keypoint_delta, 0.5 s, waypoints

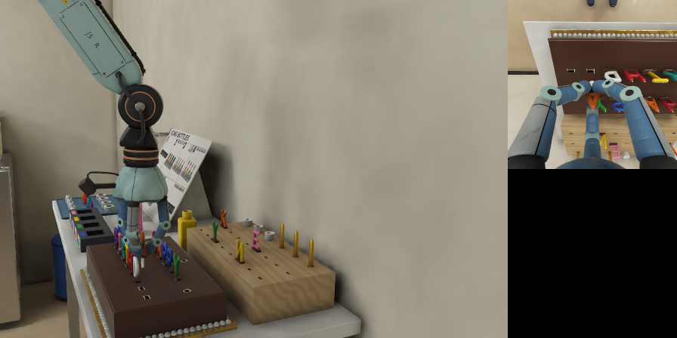R -198 290 827, -3 100 -1, 7 1 100, 6, tips 0 -11 146, 9 4 145, -11 7 147. Base. Camera 433, 0 17 98, 100 -2 0

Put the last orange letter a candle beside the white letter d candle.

R497522497498500504498500492t500503499i497499498m506496497 B500500500
